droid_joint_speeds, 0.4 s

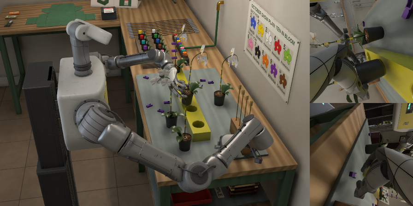R joints 52 28 -33 74 107 -97 -136, 637 -48 42, 15 69 -71, -98 21 0, 15, tips 16 29 122, 18 72 123, 7 47 81, -11 43 72. L joints 3 61 2 126 110 -56 -114, 538 283 135, 77 -42 -48, 48 88 0, 34, tips 14 -16 126, 16 -84 126, 7 -48 68, -11 -47 60. Torso joints 697. Base. Camera 125 -1339 1163, 12 83 -54, 99 -16 -2

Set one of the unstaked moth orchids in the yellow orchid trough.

[0.00, 0.00, 0.00, 0.01, 0.00, 0.00, 0.00, 0.86, 0.000, 0.000, 0.000, 0.000, 0.000, 0.000, 0.000, 0.000, 0.000, 0.000, 0.000, 0.000, 0.15, -0.08, -0.18, -0.03, -0.11, 0.02, 0.05, 0.81, 0.000, 0.000, 0.000, 0.000, 0.000, 0.000, 0.000, 0.000, 0.000, 0.000, 0.000, 0.000, 0.000, 0.000, 0.000, 0.000]
